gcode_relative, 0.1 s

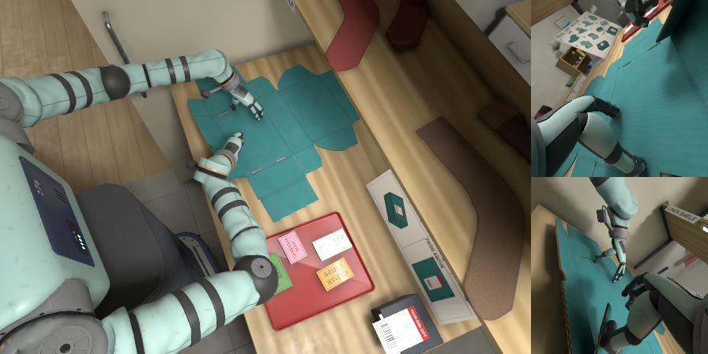R 461 101 66, 22 15 -96, 80 54 27, 29, tips 12 11 91, 13 68 92, 5 36 63. L 574 240 14, 3 -1 -100, -55 83 -3, 81, tips 14 5 102, 18 -89 104, 4 -90 106. Base. Camera 281 -315 912, 23 33 -92, 85 -53 2

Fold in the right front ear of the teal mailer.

T1 G91 G1 X-2.1 Y3.6 Z-3.7 A-0.6 B0.3 C-0.1 S29.2
T2 G91 G1 X0.0 Y0.0 Z0.0 A0.0 B0.0 C0.0 S80.1
